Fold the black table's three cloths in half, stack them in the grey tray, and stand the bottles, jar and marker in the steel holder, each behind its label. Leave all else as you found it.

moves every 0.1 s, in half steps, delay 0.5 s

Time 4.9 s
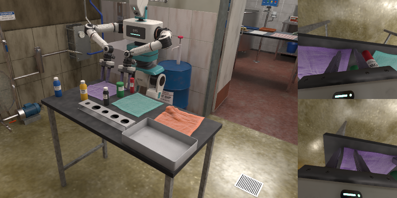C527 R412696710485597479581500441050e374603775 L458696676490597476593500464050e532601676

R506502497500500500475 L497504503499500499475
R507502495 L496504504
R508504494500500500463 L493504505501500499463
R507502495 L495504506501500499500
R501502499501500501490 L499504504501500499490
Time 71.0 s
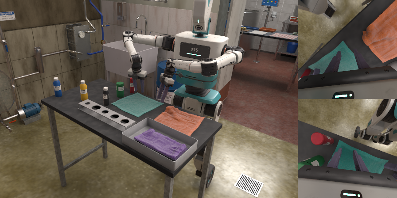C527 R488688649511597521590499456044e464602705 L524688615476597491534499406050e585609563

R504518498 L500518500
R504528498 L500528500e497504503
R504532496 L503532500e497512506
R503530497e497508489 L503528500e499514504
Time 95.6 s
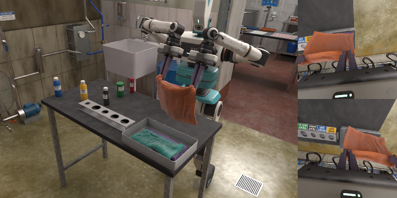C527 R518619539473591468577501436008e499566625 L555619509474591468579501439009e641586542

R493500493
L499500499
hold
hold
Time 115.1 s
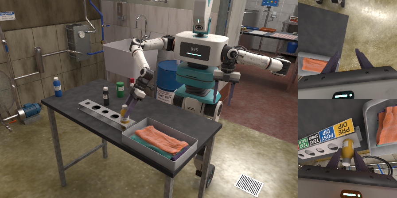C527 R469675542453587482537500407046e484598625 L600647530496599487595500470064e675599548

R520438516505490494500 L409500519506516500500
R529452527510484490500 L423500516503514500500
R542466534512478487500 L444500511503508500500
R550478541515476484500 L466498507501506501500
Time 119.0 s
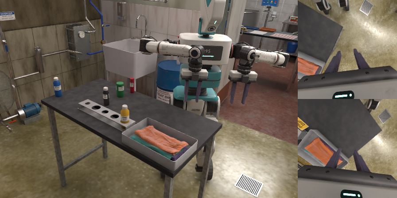C527 R565647534500600497600500501049e500585580 L627647534500600497600500501050e687597573

R497500500 B501500535
B501500524
L497500500 B501500513
R497500500 L496500499499502499500 B498500506
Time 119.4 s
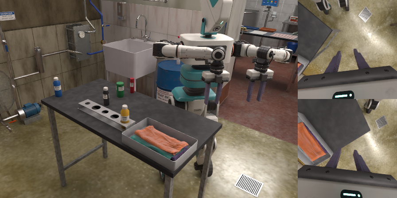C527 R590647530500600496598501521049e518585561 L651647543500600497598500521050e702597593

B490500509
L500498503500500500500 B477500518
R502496504 L503498506 B464499529
R502496504 B454498538
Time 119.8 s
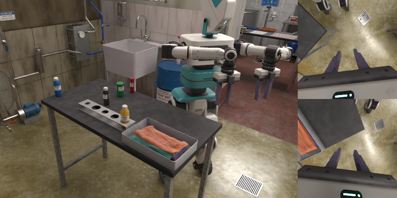C527 R602647529501600496595501530049e529585553 L662647548501600497595500530050e708597605

L500498503 B446498545
R500500500 B441497549
B439497550
B440497549
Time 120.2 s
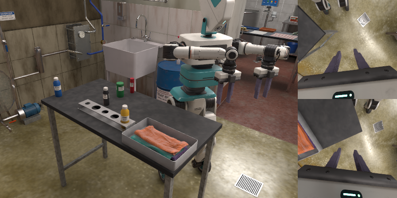C527 R604647534501600497594500533049e531585555 L663647554501600497595500532050e709596613

B444498546
B452498540
B462499532
B473499523
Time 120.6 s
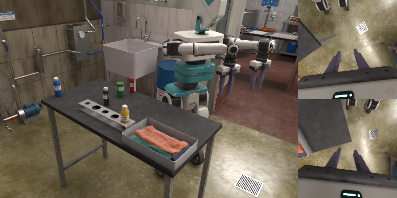C527 R613647558501600497589500545049e537585569 L668647586501600497589500545050e705597650

B486500512
R498502496 L501502496 B493500501
B489500490
L499500499 B477500481
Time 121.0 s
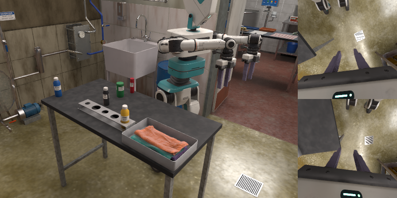C527 R617647587502600497581501558049e541585585 L668647623502600497582500558050e696597689

B464501472
L494496503 B453502464
R497498503500502500500 B446502457
B441502453
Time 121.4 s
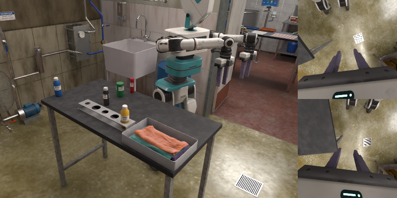C527 R617647593502600497580500561049e541585590 L667647631502600497580500560050e691597701

B438503451
L499498501 B438503452
B441503454
B446502458
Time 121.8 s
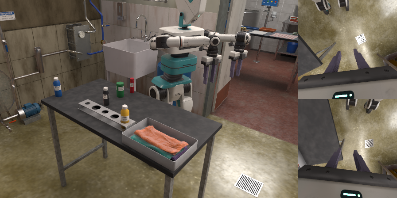C527 R596647603502600497585500553049e523585605 L649647635502600497585500552050e682597703

B454501463
B464501471
R503502497 L504502498 B476501480
B489500490
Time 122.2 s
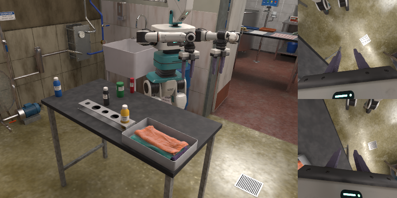C527 R564647623501600497592500539049e493585635 L621647647501600497592500539050e665597708

B499500495
B506500490
R501502499 B512500479
R499500499 B516499468
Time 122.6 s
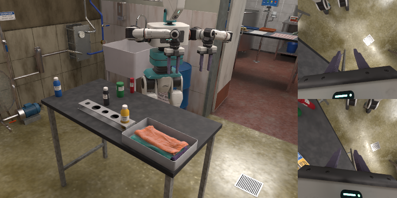C527 R544647640501600496596500529049e473585662 L603647658501600497596500529050e652596715

B520499458
B525499449
R499500501 L499500499 B529499441
B532498435
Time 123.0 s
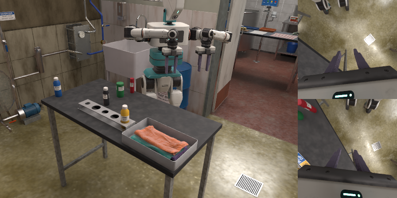C527 R542647640501600496596500526049e470585666 L602647657501600497596500527050e650597713

L497500500 B534497430
R497500500 L497500500 B537497426
B538498423
B538498422
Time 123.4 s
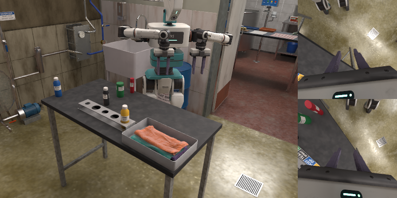C527 R525647631500600496599500512049e460585666 L587647639500600497599500512050e644597691

B538497423
B537497425
B535497429
R500500500 B532498434
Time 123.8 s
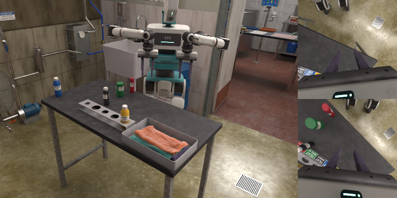C527 R501647623499600496600500493049e442585670 L563647618500600497600500493050e628597655

B529498441
B525499448
B521499457
R503500500 B517500467
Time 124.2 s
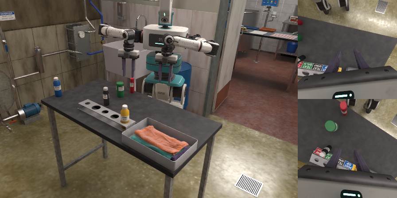C527 R466647619499600497594500467049e424585679 L525647598499600497594500467050e601597620

B512500477
L503500500 B506500487
R503498500 L506500500
R503498500 L504498501
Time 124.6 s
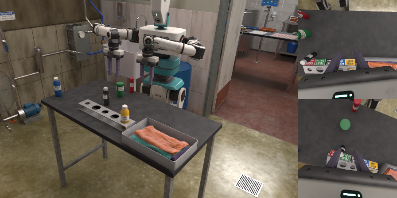C527 R446647621498600497588500452049e412585689 L500647591499600497588500452050e575597598

hold
hold
hold
hold
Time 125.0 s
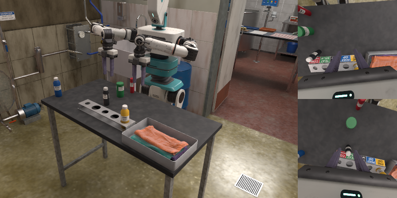C527 R436647623498600497584500446049e408585694 L488647589498600497584500446050e563597590

hold
R493500510500502500500 L495504509499504501500
R482500522499504501515 L488506519499508504528
R468500541497508503500 L476512535496516507500
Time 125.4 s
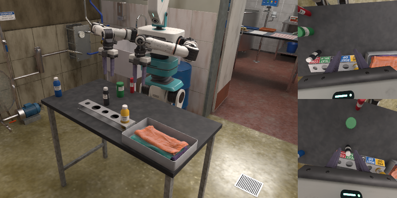C527 R437647623498600497584500446049e408585693 L489647590498600497584500446050e563597591

R457500558497512503500 L465516549492522512500
R446500573494514503500 L459522562491526513500
R439500580494516503500 L453524568491530516500
R435500585496516504500 L452524573491532516500
R437500583496516504500 L453524571491532516500
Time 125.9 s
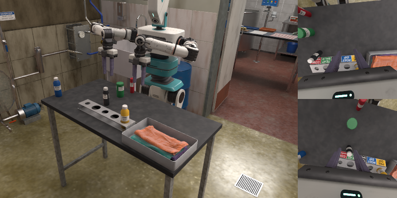C527 R435647625497600497583500444049e406585696 L488648591497600497582501443050e563597590

R444500576497516503500e489510591 L452526573491532516500e470512505
R453500566499514504500 L450524571491532516500e469510507
R466500545500508503500 L452524573491532516500
R479500529500506500500 L452524573491532516500
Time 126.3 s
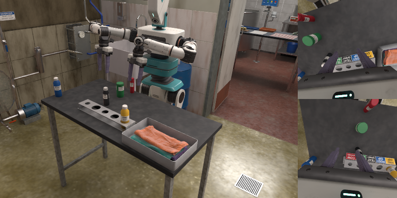C527 R423647641494600493577500436064e399587714 L479652604485599492569504428078e560600591

R489500512 L452524573491532516500
R497500503 L453522574492532514500
R500500500501500501500 L457520567492528514500
L464518557493524513500
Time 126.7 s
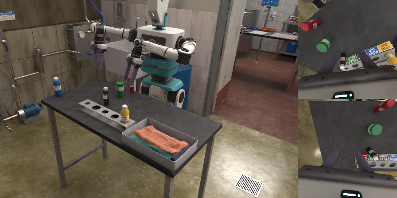C527 R411647657490599491569500427064e396590735 L468658620472595489549505413078e553603592

L475512542496518510500
L484506526497512506500
L493504510
hold
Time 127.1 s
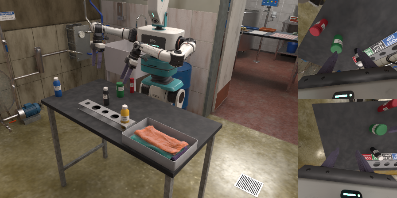C527 R408647661490599491567499425064e396592739 L457663637458591491525502403078e544608596

L500500500501500501500
hold
L500504500e500494500
L500522500
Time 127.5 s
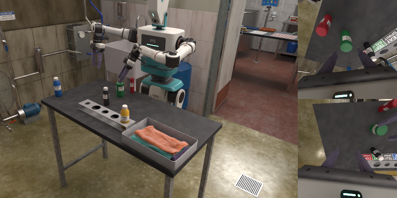C527 R408647661490599491567500425064e396591739 L451666647451587494511500401078e538611598

L500542500
L500556500
L499558499500500500491
L500540500
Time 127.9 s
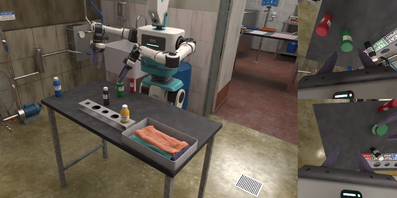C527 R408647661490599491567500425064e396591739 L451666647450587495511500401078e538611598

L501518501
L500506500
L500502500500500500491
hold
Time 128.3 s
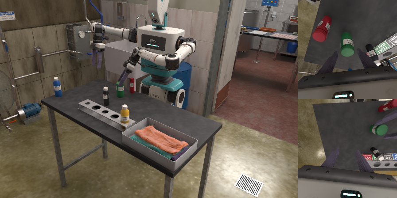C527 R408647661490599491567500425064e396591739 L451674647450587495511500401078e539615598

L500500500500500500491
hold
L500500500500500500491
hold
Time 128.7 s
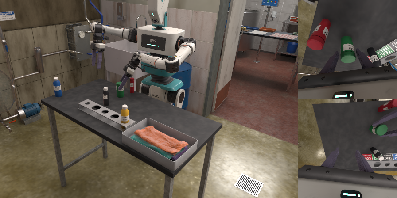C527 R408647661490599491567500425064e396591739 L451680647450587495511500401069e539618599

hold
R508502500500504500500 L500492500
R518506501500510500491 L501482496500498500491
R534508501499516501500 L504470481500496500500
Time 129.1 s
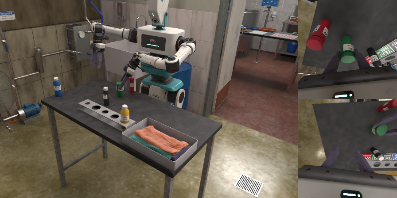C527 R408647661490599491567500425064e396591739 L451680647450587495511500401055e539618599

R550512502499524501500 L509462464500494500500
R562516503500532500500 L515456443499490501500
R571518503500536500500 L518456427500486500500e542466479
R572518504500536500500e505484453 L516460414500484500500
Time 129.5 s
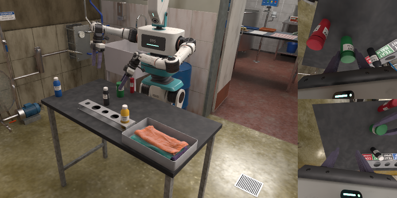C527 R409647661490599491566500425064e396591739 L451680647451587495511500401054e539618599

R572518504500536500500e506480449 L512464410500482500500
R571518503500538500500 L501472408500482500500
R572518504500538500500 L488480407499482501500
R572518504500536500500 L474490408499482501500
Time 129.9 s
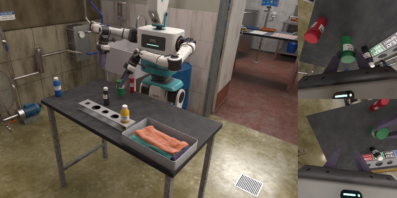C527 R417649662487599492554500416055e396590734 L452673641451587493515500401054e544614596

R572518504500536500500 L464494409500482500500
R572520504499538499500 L453498416500482500500
R572520504499538499500e530486432 L445498422499482501500e458494513
R572518504500538500500 L435498432499484501500
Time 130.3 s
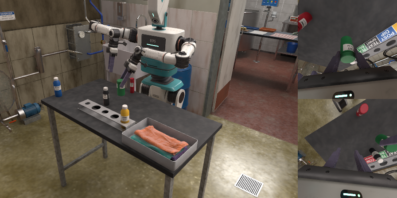C527 R435654662484599497525501403055e397587722 L455664620452587486528500404054e553608592

R571516503500536500500 L428498442497484500500
R565516503499532499500 L420500454497484500500
R555514502499528499500 L418500459497484503500
R541510503499522499500 L431502469497486503500
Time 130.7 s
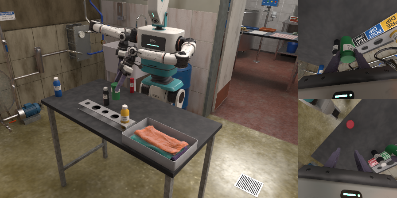C527 R451658663483599501497501400055e402584706 L447663600455587480541501409054e550608593

R526506502500514500500 L448504477499490501500
R511502502 L468504487
L484504496499498501500
R500500500 L494504500
